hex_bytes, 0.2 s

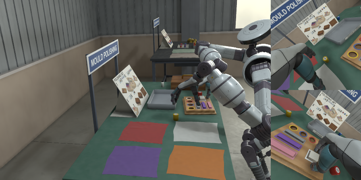R 448 682 1829, 0 100 0, -99 0 12, 49, tips 21 23 153, 30 92 155, 6 92 155. L 271 587 1490, 0 100 0, 91 0 -42, 119, tips 21 14 152, 30 -130 154, 6 -130 154. Base. Camera 733, -2 31 95, 100 6 0

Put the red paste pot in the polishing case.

8008007AD8008008008B68047E17FF8008238008008287F3800800800800800800000800800800800800800800800800800800800
